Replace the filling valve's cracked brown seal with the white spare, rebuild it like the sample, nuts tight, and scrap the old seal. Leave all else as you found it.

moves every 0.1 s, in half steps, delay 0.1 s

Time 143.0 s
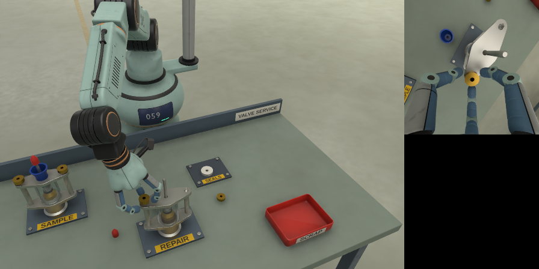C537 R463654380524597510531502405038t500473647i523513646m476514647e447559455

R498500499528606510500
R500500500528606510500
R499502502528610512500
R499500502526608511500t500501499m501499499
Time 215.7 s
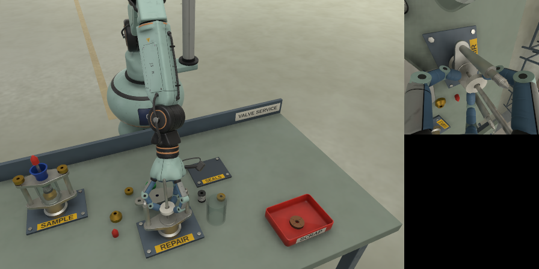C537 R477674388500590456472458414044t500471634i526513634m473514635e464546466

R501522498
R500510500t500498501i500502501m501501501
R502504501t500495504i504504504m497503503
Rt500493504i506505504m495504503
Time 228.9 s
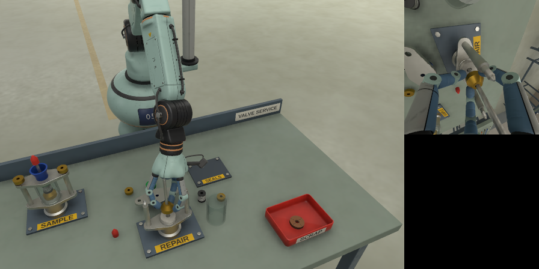C537 R477670389492593464477463410031t500480644i523510646m476510646e466545467

R500528500
R500514500t500497501i496501499m505501499
Rt500491502i502505500m499504500
Rt500487503i506507501m495506501
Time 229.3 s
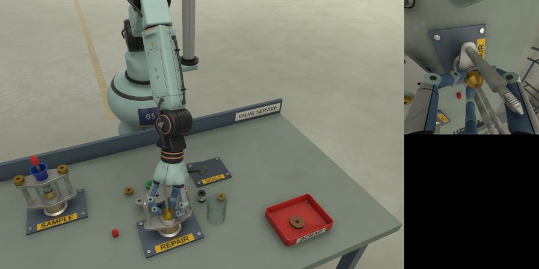C537 R477675389492593463477463410033t500479645i523510646m476511646e467549464

Rt500489502i506507501m495506501
Rt500492501
Rt500493501i502502500m498502500
Ri501500500
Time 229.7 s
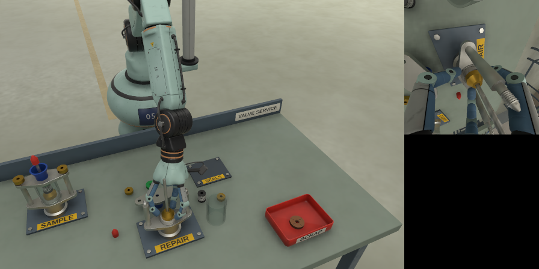C537 R477675389492593463477463410051t500467647i529517647m471517647e467549464

Rt500499500
Rt500501500
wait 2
R500472500
R500440500
R500414500
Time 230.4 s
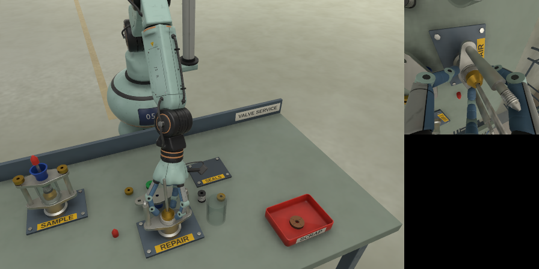C537 R477673388492593463478463410052t500466647i530517647m470517647e466548465

R499404502
R500398500
R500398500
R500396500
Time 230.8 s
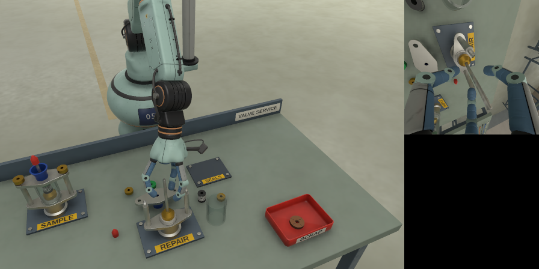C537 R477653388492593463478462410052t500466647i530517647m470517647e464537474

R503400505t500501500i499500500m501499500
R523422529508488502500t500505499i495497499m506497499
R544450553517476505500t500504500i497498500m503498500
R557496565519472505500t500504499i496498499m504497499
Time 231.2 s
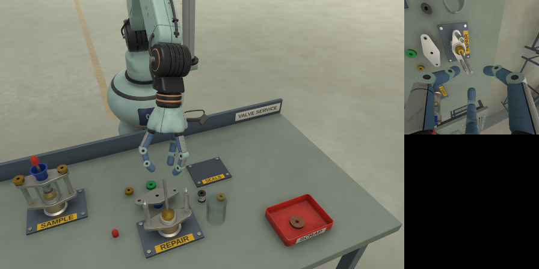C537 R479632391493593465481464409049t500468647i528516646m472516647e461528484

R560538568519472505500t500501500i499499500m501499500
R551574557521472506500t500503499i496498499m504498499
R538594542520472503500t500501501i499499501m501500501
R530604535520470501500t500502499i497499499m503498499
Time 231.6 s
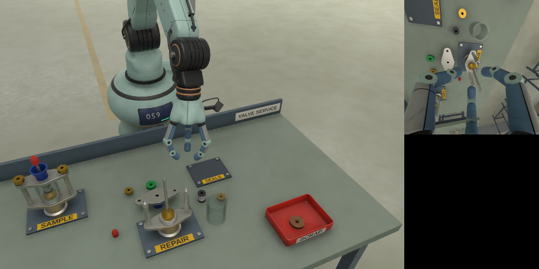C537 R491638405495597478502478403042t500471646i525514646m475514646e466528486

R527606532520470501500t500501501i499500501m500500501
R524604527519470499500t500503499i496498499m504498499
R522606525517470498500t500499501i501500501m499500501
R515592514513476497500t500499500i501500500m499500500
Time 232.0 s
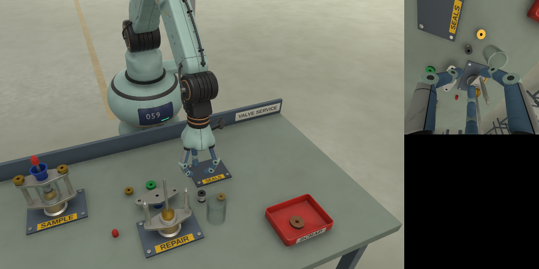C537 R497661413498600492524493403037t500473646i523513646m477513646e472539476

R507568506511482497500
R499538502507490498500
hold
hold
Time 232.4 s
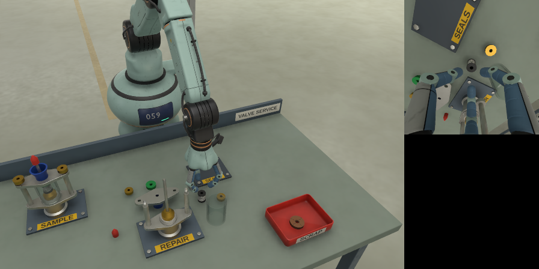C537 R499676415500600500537500407038t500472646i523513646m477513646e475548468

hold
hold
R500500500
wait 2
R502518501
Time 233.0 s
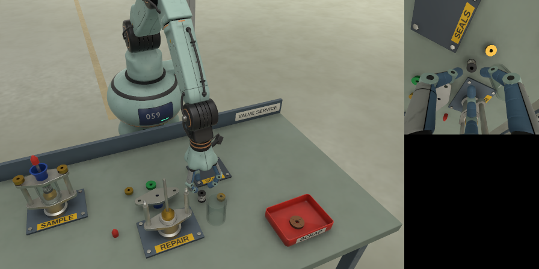C537 R499676415500600500537500407039t500472646i523513646m476513646e475548468

R502534501
R502542501
R500538500
R500532500
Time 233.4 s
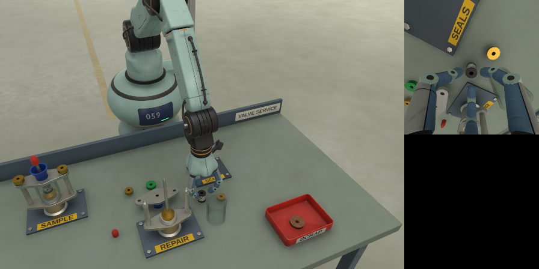C537 R500683415500600500537500407039t500472646i523513646m476513646e476552466

R500524500
R500514500
hold
hold
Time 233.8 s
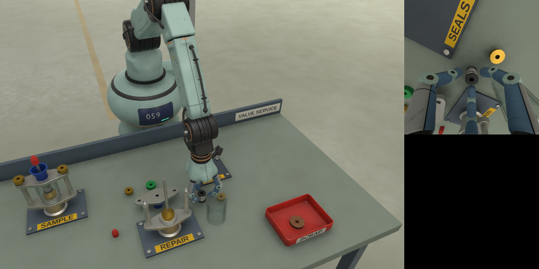C537 R500687415500600500537500407039t500472646i523513646m476513646e477556464

Rt500505500i496498500m505498500
Rt500511500i490495500m510495500
Rt500511500i490495500m510494500
Rt500501499i498499499m502499499
Rt500504498i495496497m506497497
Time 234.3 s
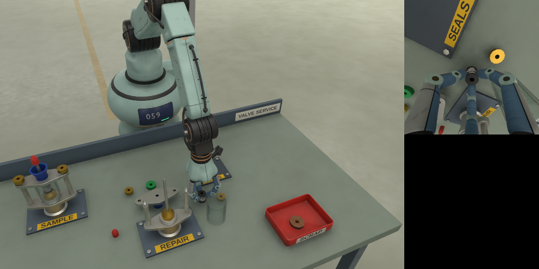C537 R500687415500600500537500407023t500481647i517510647m483510647e477556464

Rt500507497i491494495m510495495
Rt500508497i489494495m511494495
hold
Rt500507497
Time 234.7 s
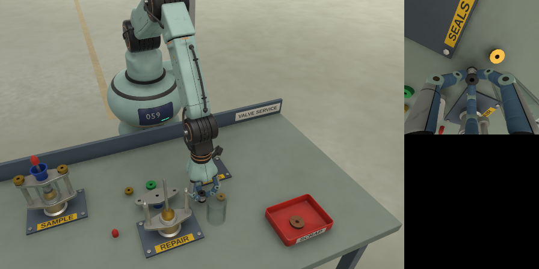C537 R500687415500600500537500407020t500482646i516509646m485509646e477556464

hold
hold
R500480500
R500456500
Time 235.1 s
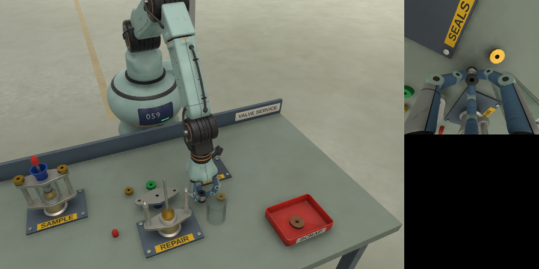C537 R499687415500600500537500407020t500482646i516509646m485509646e477556464

R497428497
R492408492
R484396483
R478400475
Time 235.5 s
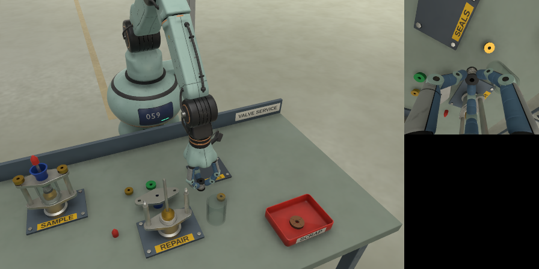C537 R498670414501600500538499407020t500482646i516509646m485509646e474547469

R475398468
R474398466
R473400468
R473404468
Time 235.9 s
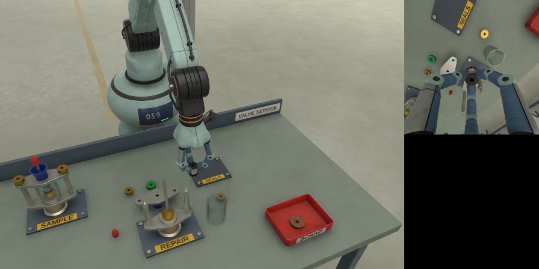C537 R493648407501600500537500407020t500482646i516509646m485508646e468538475

R468410458
R458422447
R448450434
R443480427499500502500
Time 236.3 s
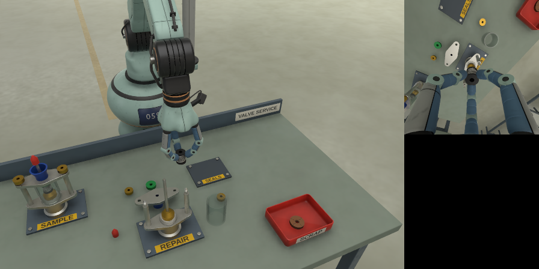C537 R485629397501600500537500407020t500482646i516509646m485508646e463535476

R454512440
R473532464
R488526484
hold
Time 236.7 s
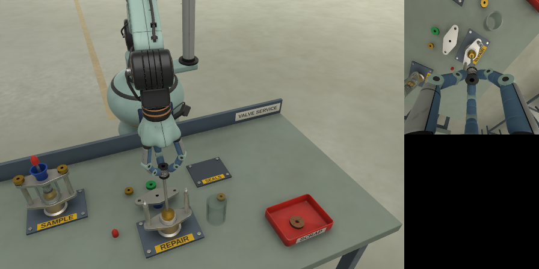C537 R476632386500600500537500407020t500482646i516509646m485508646e460543468

hold
hold
R501504502
R501508502
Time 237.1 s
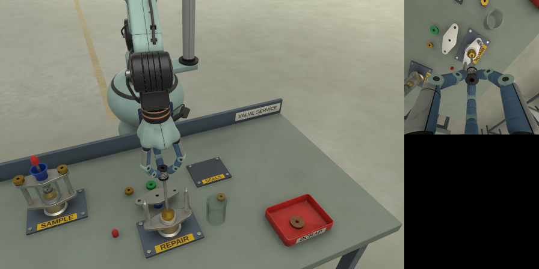C537 R476633386500600500537500407020t500482646i516509646m485508646e460543467

R501512502
R502520501i490495496m509496496
R500534500
R500548500
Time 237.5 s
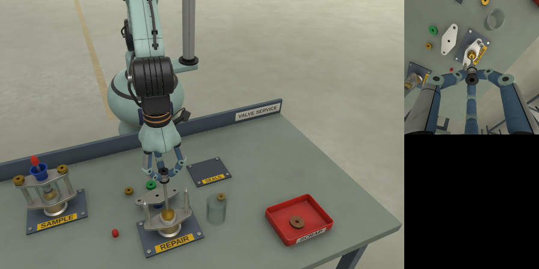C537 R477636386500600500537500407020t500482646i516509646m485509646e460544467

R500558500
R500566500
R500568500
R500568500
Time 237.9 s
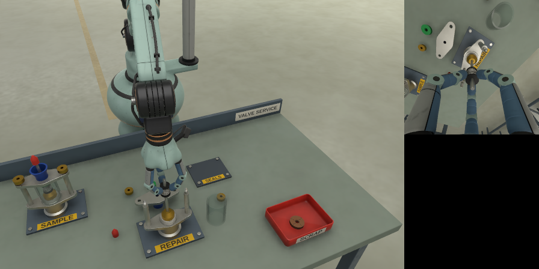C537 R476649386500600500537500407020t500482646i516510646m485509646e461548464

R500562500
R500552500
R500538500
R500524500t500505498i492496497m508497497
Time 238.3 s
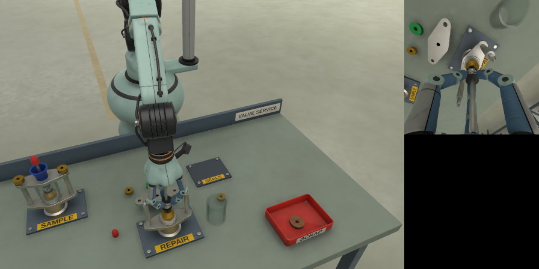C537 R476662386500600500537500407020t500482646i516510646m485509646e461554460

R500510500t500502499i497499499m503499499
Rt500499500i501500500m499500500
R500500500t500497500i503501500m497501500
Rt500495500i504502500m496502500
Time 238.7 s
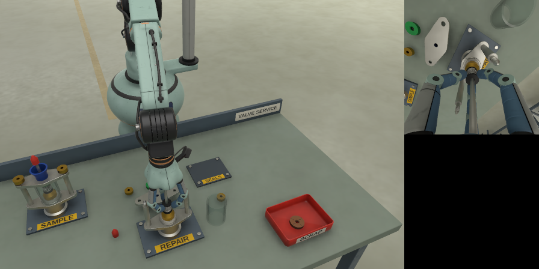C537 R476664386500600500537500407023t500481646i517510647m483509646e462555459

Rt500493500i506503500m494504500
Ri504503500
Rt500497501m497502500
hold
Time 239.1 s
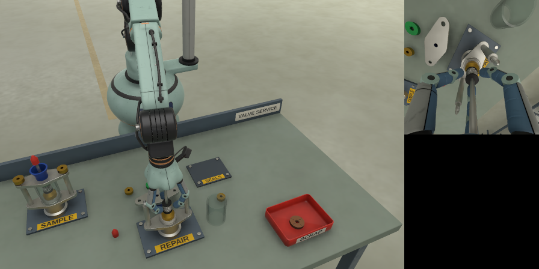C537 R476664386500600500537500407036t500474646i522513646m478513646e462555459

hold
R500474500
R500448500
R500424500
R500412500
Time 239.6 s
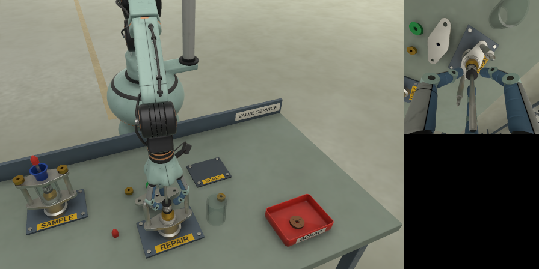C537 R476659386500600500537500407037t500474647i523514646m477513646e461552460

R500404500
R498410508t500498500i502500500m498501500
R487426532
R473450561i502501500
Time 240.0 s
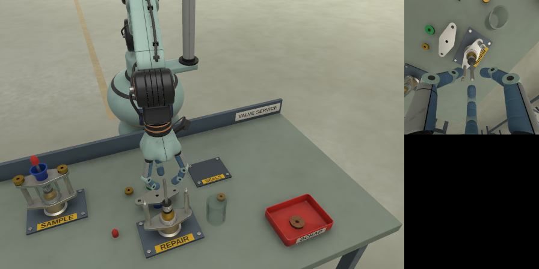C537 R476639387500600499537499407038t500473647i523514647m477513646e460544466

R463488581
R460524587t500499500i501501500m499501500
R462554579
R469572568t500498500i501501500m498501500
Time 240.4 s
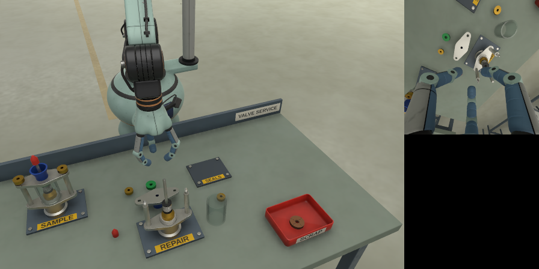C537 R469635402500600499537499407041t500472647i525514647m475514646e456532479

R473582561
R474586559t500498500i502501500
R472588559
R474590557m499501500
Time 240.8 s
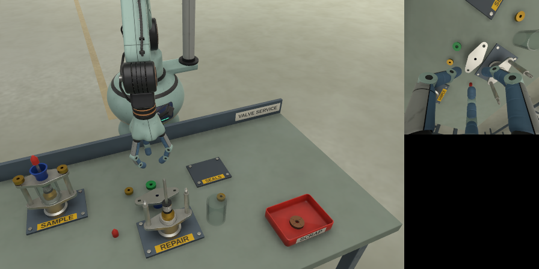C537 R463652417500600499537499407045t500470647i526515647m474515646e454530480

R478592550
R480590542
R486578527
R494562513
